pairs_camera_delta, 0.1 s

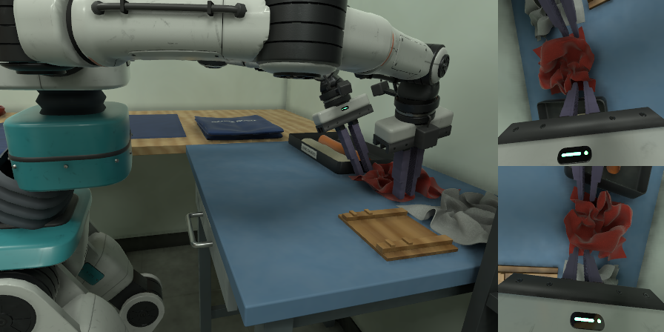R 316 49 667, 15 83 54, 95 -28 17, 13. L 275 6 789, 38 92 9, -91 39 -12, 13. Base. Camera 1087, 3 -95 -31

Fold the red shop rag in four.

R: position x=-1 y=+4 z=+1 rotation rx=+0.0 ry=+0.0 rz=+0.0 | L: position x=+0 y=+4 z=+2 | base forward=+0 left=+0 turn_left=+0.0
